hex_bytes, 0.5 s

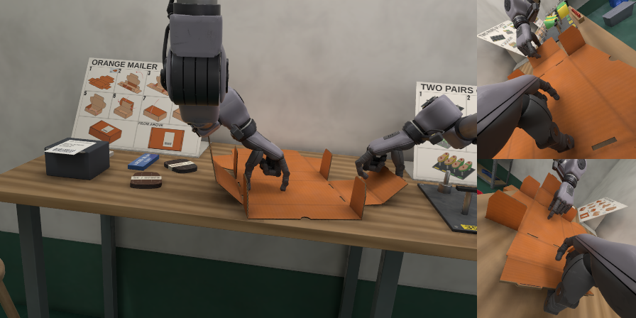R 374 340 989, -8 100 2, -97 -8 24, 29, tips 15 16 108, 24 76 110, 5 43 74, -11 40 66, -27 38 59. L 89 355 954, 1 100 0, -98 1 -19, 50, tips 17 -1 124, 24 -89 125, 5 -43 71, -11 -41 63, -27 -38 57. Base. Camera 371, 2 29 96, 100 -6 0

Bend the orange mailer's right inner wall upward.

93EB994EE800800800B2D8008008008008008008008008008008008008008008008008008008008008008227FF80D80A8017E280780080080980080080C801800815800800800
